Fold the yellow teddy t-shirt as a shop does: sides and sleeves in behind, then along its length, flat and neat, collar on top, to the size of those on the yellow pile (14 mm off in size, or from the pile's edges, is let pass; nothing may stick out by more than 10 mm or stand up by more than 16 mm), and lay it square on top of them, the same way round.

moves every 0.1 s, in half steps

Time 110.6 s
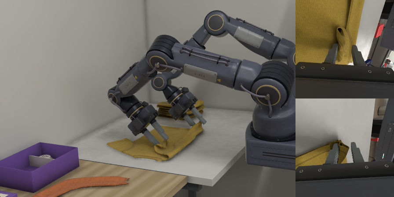C513 R544636706562571466562429466030e564540719 L506636662561572467563430466034e510551628

R491498504503498506500 L501496498510500522500
R488496505505500507500 L501498498512500523510
R487494506506500510500 L499498497514500524500
R483494509506500510500 L498498499515500527505
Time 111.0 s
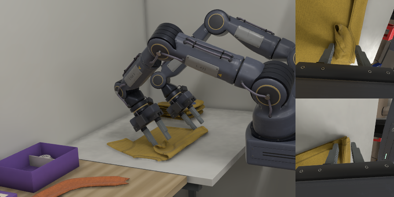C513 R541636707559575469566433465030e564539719 L505636661549583473573444460051e512541623

R483492509506500513500 L500498500515500530500
R482490511507500516500 L501498498515500530504
R480486511510500519500 L499498497515500530500
R480484511511500520500 L498500499516500528503
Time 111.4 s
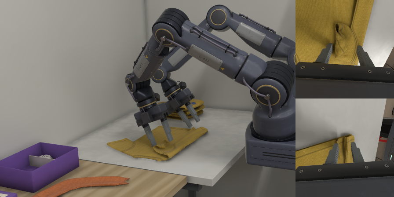C513 R537634709550582473573443461030e566534718 L505636661530594483583466455060e516530618

R480478511511500520500 L498504499515500527500
R480474511512500523500e526462499 L499506497515500527500
R479472513513500526500 L499506497513500526500
R480470511513500526500 L500506500512500523503
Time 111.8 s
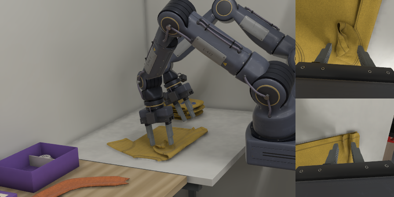C513 R532629712536591481581459457030e572526717 L504637661511599494587487453063e521523614

R482472511512500523500 L500506500510500519500
R486476508510500519500 L498506499509500517500
R493484505507500511500 L500504500
hold
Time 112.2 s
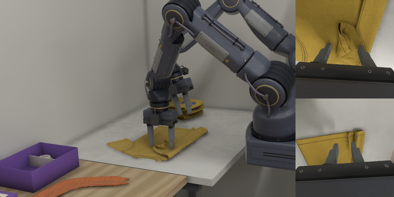C513 R529624714523596488585474455030e577519715 L504638661500600500588500452066e523520614

hold
hold
L497500501500498500500
L494502503
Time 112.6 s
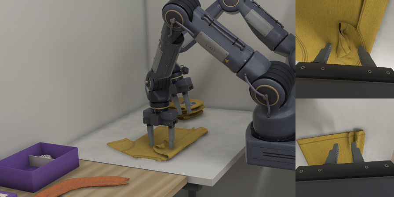C513 R529624714523597488585474454030e577519715 L504639661500600500588500453066e523520614

L490504506
L489504507
L487502506
L486500508
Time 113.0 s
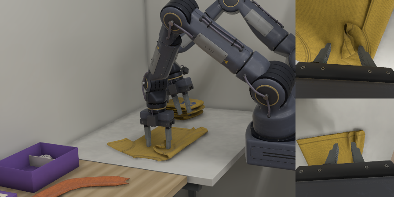C513 R529624714523597488585474454030e577519715 L501640662500600500588500453066e522522615

L484498507
L483498509
L482500508
L481500510
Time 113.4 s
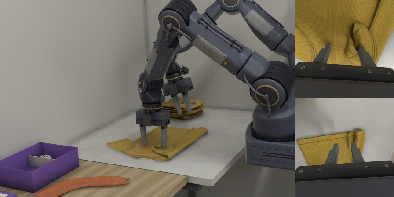C513 R529624714523597488585474454030e577519715 L497640664500600500588500453066e520524616

L479500509
L478498510
L479498509
L481498510
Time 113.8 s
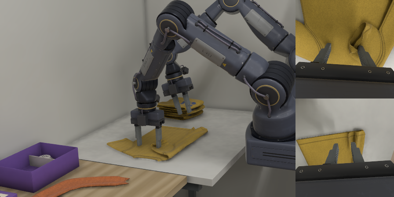C513 R529624714523597488585474454030e577519715 L492640666500600500588499453066e519526617

L481498510
L481498510
L483500509
L482498508
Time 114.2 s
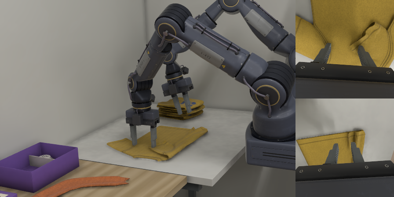C513 R529624714523597488585474454030e577519715 L488640668501600500588499453066e517529618

L483498506
L484498507
L486500508
L487498506
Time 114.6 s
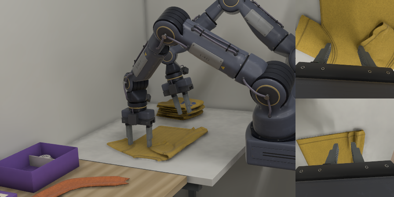C513 R529624714523597488585474454030e577519715 L484640670500600500588500453066e516531619

hold
hold
hold
R506504497500500504500 L500498500501500503500
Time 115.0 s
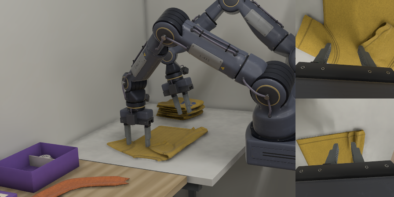C513 R529624714523597488585474454030e577519715 L483640671500600500588500453066e516531619

R512508491502500508500 L496496502501502503497
R519512488505502512500 L495494504
R521514487506500513500 L495492504500500500495
R525520484506500513500 L495492504
